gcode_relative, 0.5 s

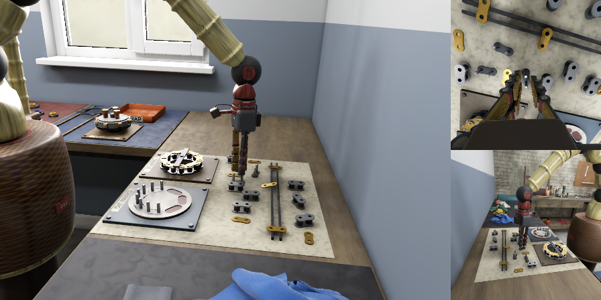R 672 167 852, 0 0 -100, 33 -94 0, 18. Base. Camera 749 -735 1261, -13 92 -37, 99 15 4

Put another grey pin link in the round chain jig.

G91 G1 X0.4 Y-0.2 Z-24.6
